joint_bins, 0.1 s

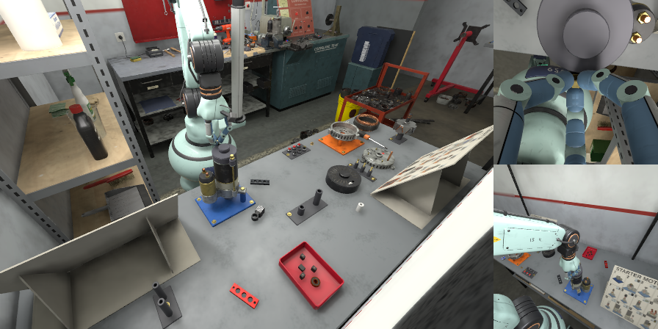R joints 14 -20 134 1 60 97, 242 -57 257, 0 0 -100, -36 -93 0, 6, tips 0 -11 146, 9 5 147, -10 5 147. Torso joints 308. Base. Camera 802 -302 658, -64 41 -65, 55 84 -1

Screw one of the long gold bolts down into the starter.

129 128 128 128 128 172 0 128 128 128 128 128 128 128 128 128 128 128 128 128
